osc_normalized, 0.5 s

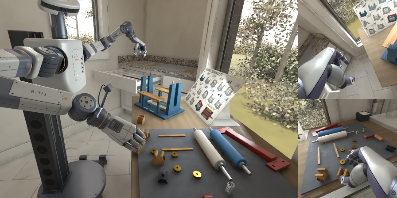R 448 -393 918, 38 52 -77, 81 -59 -1, 42, tips 15 18 124, 21 75 125, 4 75 125, -13 77 122, -28 78 109. L 470 350 1151, 0 0 -100, -98 -20 0, 25, tips 15 -19 124, 15 -75 125, 6 -43 74, -10 -41 66, -22 -39 60. Base. Camera 449 -893 1258, 8 93 -35, 100 -7 4

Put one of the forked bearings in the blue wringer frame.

[-0.004, -0.004, -0.128, 0.000, 0.000, 0.000, 0.12, 0.000, 0.000, 0.000, 0.000, 0.000, 0.000, 0.000, 0.000, 0.000, 0.000, 0.000, 0.000, 0.000, 0.000, 0.000, 0.000, 0.000, 0.000, 0.000, 0.000, 0.000, 0.47, 0.000, 0.000, 0.000, 0.000, 0.000, 0.000, 0.000, 0.000, 0.000, 0.000, 0.000, 0.000, 0.000, 0.000, 0.000, 0.000, 0.000, 0.000]
